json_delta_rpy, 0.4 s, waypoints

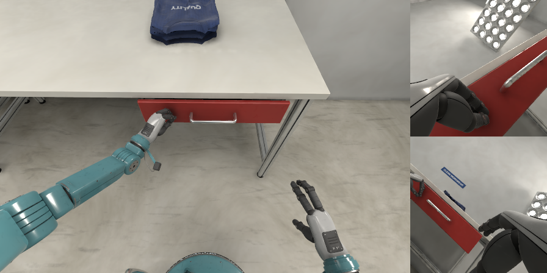R 318 -246 722, 73 12 -67, 66 11 74, 96, tips 15 -12 123, 21 105 124, 4 106 125. L 634 123 699, 73 -43 -53, -46 27 -85, 0, tips 15 -41 124, 21 -51 126, 4 -48 123. Base. Head 0 56. Camera 176 0 1261, 56 0 -83, 0 -100 0

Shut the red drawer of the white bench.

{"right": {"position": {"x": 0.4, "y": 0.0, "z": -0.2}, "thumb": {"thumb_x": 0.3, "thumb_y": 0.3, "thumb_z": 0.3}, "index": {"index_x": 0.0, "index_y": -0.5, "index_z": 0.4}, "middle": {"middle_x": 0.0, "middle_y": 0.1, "middle_z": -0.1}}, "left": {"position": {"x": 10.9, "y": 1.0, "z": 0.1}, "rotation": {"roll": 0.0, "pitch": 0.3, "yaw": 0.1}, "thumb": {"thumb_x": 0.1, "thumb_y": -4.0, "thumb_z": -1.1}, "index": {"index_x": -0.5, "index_y": 3.0, "index_z": -1.1}, "middle": {"middle_x": -0.3, "middle_y": -2.3, "middle_z": 1.1}}, "base": {"forward": 0.1, "left": 0.0, "turn_left": 0.0}, "head": {"pan": 0.0, "tilt": -0.2}}
